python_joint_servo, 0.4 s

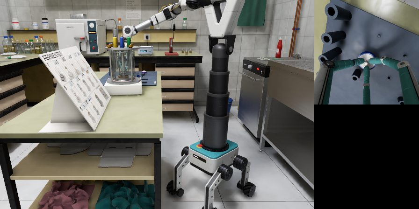R joints 109 114 -130 77 -82 58 8, 254 -713 862, 21 5 -98, -67 73 -11, 14, tips 0 -13 199, 11 7 199, -12 7 199. Torso joints 457. Base. Camera 1223 870 1157, -61 -74 -30, -77 64 0
arm.servo_j([1.900, 1.984, -2.271, 1.337, -1.432, 1.007, 0.138])
arm.gripper.move(0.014)
arm.move_thumb(0.000, -0.013, 0.199)
arm.move_index(0.011, 0.007, 0.199)
arm.move_middle(-0.012, 0.007, 0.199)
torso.move(0.457)
base.move(0.000, 0.000, 0.000)

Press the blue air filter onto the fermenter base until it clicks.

arm.servo_j([1.907, 1.981, -2.283, 1.330, -1.425, 1.001, 0.131])
arm.gripper.move(0.004)
arm.move_thumb(0.000, -0.008, 0.199)
arm.move_index(0.008, 0.004, 0.198)
arm.move_middle(-0.004, 0.002, 0.199)
